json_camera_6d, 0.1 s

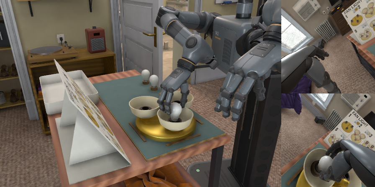R 120 48 840, 3 91 41, -84 25 -49, 52, tips 17 12 124, 27 81 125, 6 81 125, -13 41 62. L 225 18 527, 4 91 42, 88 -23 42, 96, tips 17 13 122, 29 -106 123, 6 -107 125, -18 -107 121. Camera 518, -3 -91 -41
{"right": {"position": [0.120, 0.048, 0.840], "rotation": [0.549, 0.327, -0.769, -0.835, 0.250, -0.490], "gripper": 0.052, "thumb": [0.017, 0.012, 0.124], "index": [0.027, 0.081, 0.125], "middle": [0.006, 0.081, 0.125], "ring": [-0.013, 0.041, 0.062]}, "left": {"position": [0.225, 0.018, 0.527], "rotation": [-0.474, -0.351, 0.807, 0.880, -0.227, 0.418], "gripper": 0.096, "thumb": [0.017, 0.013, 0.122], "index": [0.029, -0.106, 0.123], "middle": [0.006, -0.107, 0.125], "ring": [-0.018, -0.107, 0.121]}}

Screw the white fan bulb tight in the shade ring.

{"right": {"position": [0.120, 0.047, 0.841], "rotation": [0.855, 0.187, -0.484, -0.518, 0.367, -0.773], "gripper": 0.053, "thumb": [0.017, 0.012, 0.124], "index": [0.026, 0.081, 0.125], "middle": [0.006, 0.081, 0.125], "ring": [-0.013, 0.040, 0.067]}, "left": {"position": [0.225, 0.018, 0.528], "rotation": [-0.475, -0.350, 0.808, 0.879, -0.227, 0.418], "gripper": 0.096, "thumb": [0.017, 0.013, 0.122], "index": [0.029, -0.106, 0.123], "middle": [0.006, -0.107, 0.125], "ring": [-0.018, -0.107, 0.121]}}
